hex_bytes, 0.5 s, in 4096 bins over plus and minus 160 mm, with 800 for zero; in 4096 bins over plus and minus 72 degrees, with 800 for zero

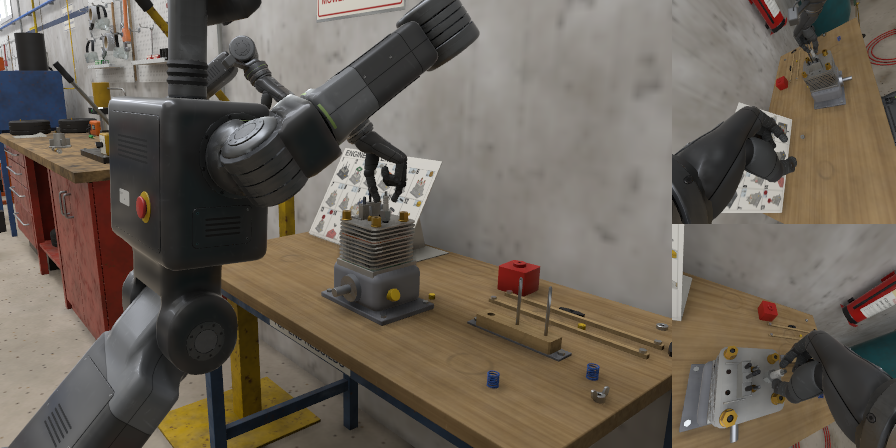R 101 230 1147, -1 100 -1, 100 1 8, 10, tips 15 29 125, 15 65 126, 6 43 73, -10 40 63, -21 39 58. L -147 120 1462, 0 100 -1, -92 0 39, 15, tips 15 -26 124, 15 -68 125, 7 -43 74, -10 -40 66, -22 -39 60. Base. Camera 1233, 0 24 97, 100 1 0

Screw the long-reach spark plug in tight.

7F47FD8058007FD1CCF4480083E8008087D18018018048108017FC80D7FD80480E8027FB7FE800800800D97800800800800800800800800800800800800800800800800800800
